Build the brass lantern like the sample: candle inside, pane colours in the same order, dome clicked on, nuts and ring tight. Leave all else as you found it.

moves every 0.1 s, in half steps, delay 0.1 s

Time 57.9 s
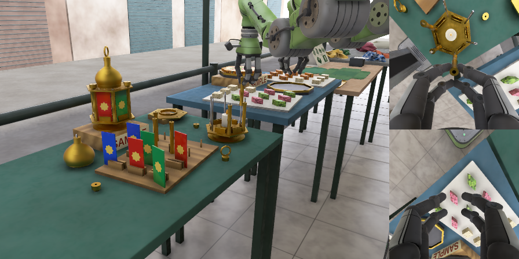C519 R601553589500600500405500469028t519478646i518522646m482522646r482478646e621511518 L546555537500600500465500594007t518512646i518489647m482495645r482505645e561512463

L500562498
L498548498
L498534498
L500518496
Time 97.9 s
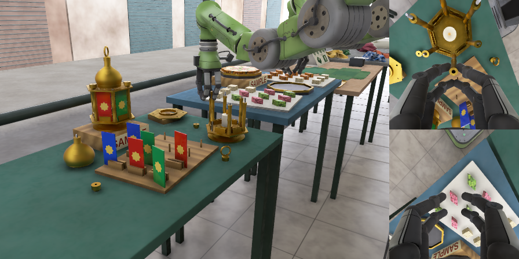C519 R601553589500600500405500469028t519478646i518522646m482522646r482478646e621512518 L511564517500600499536499407007t519510646i518487646m482496645r482505645e548517452

L500534496
L500524496
hold
hold
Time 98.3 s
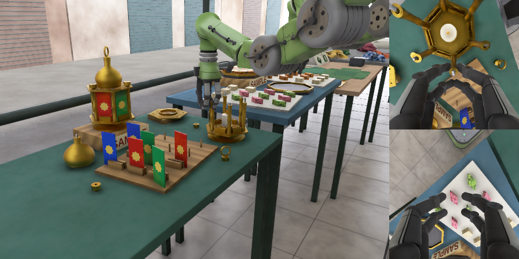C519 R601553589500600500405500469028t519478646i518522646m482522646r482478646e621512518 L511571517500600500536500407007t519510646i518487646m482496645r482505645e549521451

Li500535478
hold
L500500498t500482491i500528485m500524486r500476486
Lt500494497i500510496m500509496r500491496
L500502496t500501500i500499500m500499500r500501500
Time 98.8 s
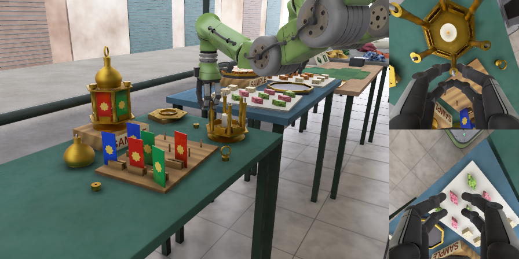C519 R601553589500600500405500469028t519478646i518522646m482522646r482478646e621512518 L511571517500600500536500407007t519511646i518487646m482495645r482505645e549521450

Lt500501500i500499500m500499500r500501500
L502500496t500501500i500498500m500499500r500501500
L502500498t500502500i500499500m500498500r500502500
Lt500505500i500495500m500493500r500507500
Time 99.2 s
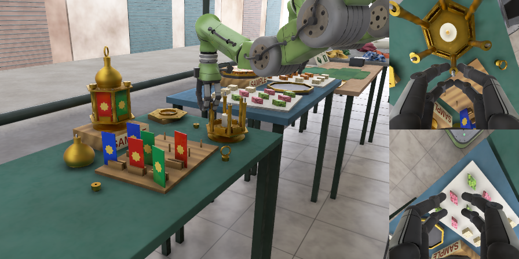C519 R601553589500600500405500469028t519478646i518522646m482522646r482478646e621512518 L511572517500600500536500407012t519513647i518484647m482493646r482508646e549521450

Lt500508500i500493500m500489500r500511500
Lt500505500i500495500m500489501
L500496498i500499500r500507501
L500490496
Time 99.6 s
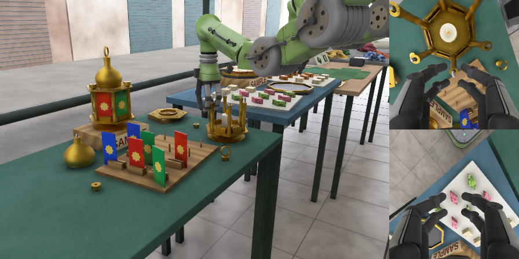C519 R601553589500600500405500469028t519478646i518522646m482522646r482478646e621512518 L511572517500600500536500407025t519520647i518479647m482483646r482517646e549521450

L500470496m500498500
L500450496500502500500r500501500
L494432488500508500500
L484428474500516500500
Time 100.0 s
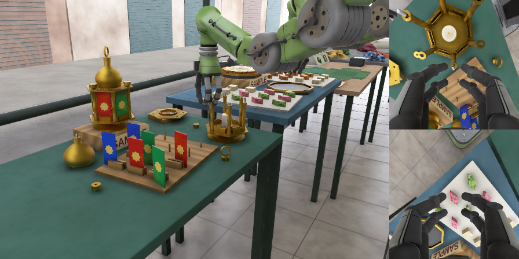C519 R601553589500600500405500469028t519478646i518522646m482522646r482478646e621512518 L511564516500600500534500406024t519520647i518480647m482480647r482520647e549519451

L464450450500526500500
L444482426500532500500
L436502414500536500500
L434508414500538500500
